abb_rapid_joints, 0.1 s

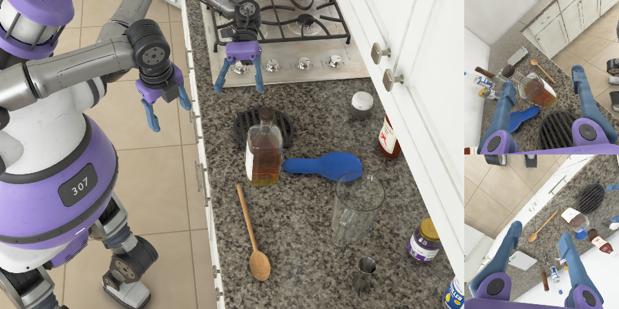R joints 150 -11 -115 61 -19 86 74, 384 126 1288, 2 18 -98, 22 96 18, 68. L joints 49 119 -53 115 -5 59 -103, 362 405 1154, 46 -80 -38, -88 -38 -27, 100. Torso joints 232. Camera 1017 -504 2171, -39 53 -75, 79 61 2
T_ROB_R: MoveAbsJ [150.2,-10.5,-115.4,61.1,-18.6,86.3,73.6], vmax, fine, tool0;
T_ROB_R: g_MoveTo 68.0;
T_ROB_L: MoveAbsJ [48.7,119.2,-53.2,114.6,-4.5,58.6,-103.3], vmax, fine, tool0;
T_ROB_L: g_MoveTo 100.0;
Set_torso [232.0];

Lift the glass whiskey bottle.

T_ROB_R: MoveAbsJ [150.1,-11.4,-116.0,59.9,-17.3,85.7,94.5], vmax, fine, tool0;
T_ROB_L: MoveAbsJ [52.3,117.1,-64.5,113.9,3.7,53.5,-107.6], vmax, fine, tool0;
